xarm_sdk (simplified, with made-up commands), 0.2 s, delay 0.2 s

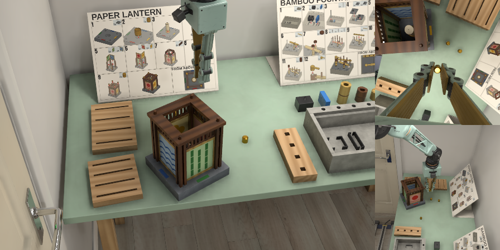R 566 -534 237, 0 -1 -100, 23 -97 1, 18. Base. Camera 774 563 1019, -11 -74 -66, -99 16 -1
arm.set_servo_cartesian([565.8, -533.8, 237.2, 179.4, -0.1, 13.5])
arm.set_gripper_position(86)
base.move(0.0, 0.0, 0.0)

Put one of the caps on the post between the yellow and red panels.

arm.set_servo_cartesian([601.5, -478.6, 263.5, 180.1, 0.3, 10.9])
arm.set_gripper_position(7)
base.move(-0.1, 0.0, 0.0)
